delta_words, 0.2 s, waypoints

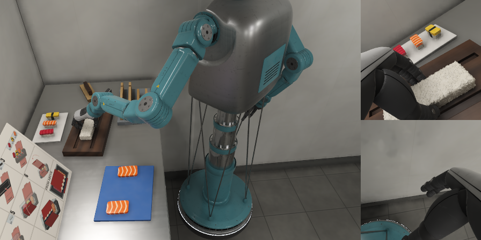R 388 1062 1324, -49 86 -13, 46 38 80, 96, tips 15 -12 123, 21 106 124, 4 106 125. L -390 843 984, -1 96 29, 100 0 2, 44, tips 15 -17 125, 21 -76 126, 4 -77 125. Base. Camera 1794, 1 64 77, 100 -1 0

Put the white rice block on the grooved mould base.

R right 0t500500500i500500500 L down 1 away 1 close 1t500501500i500499500m500499500 B500500500
